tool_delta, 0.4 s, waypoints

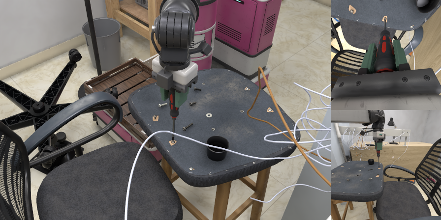R 16 567 647, 0 100 0, 80 0 -60, 30. Camera 1399, -1 69 73, 100 1 0

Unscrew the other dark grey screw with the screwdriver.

R499501497500500609470
